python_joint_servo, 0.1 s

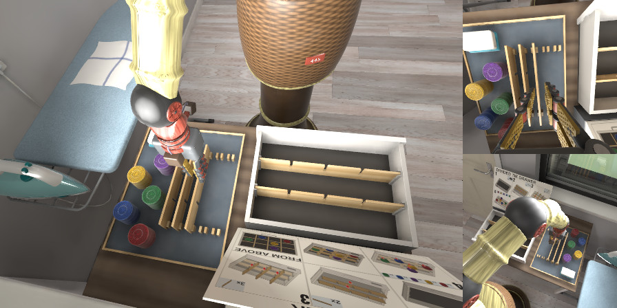R joints 45 35 36 78 0 31 -20, 463 -425 127, 0 1 -100, 43 90 0, 23. Torso joints 415. Camera 773 -332 728, -49 1 -87, 22 97 -11
arm.servo_j([0.778, 0.613, 0.631, 1.357, 0.004, 0.542, -0.341])
arm.gripper.move(0.023)
torso.move(0.415)

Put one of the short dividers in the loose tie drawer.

arm.servo_j([0.786, 0.625, 0.629, 1.345, -0.007, 0.537, -0.374])
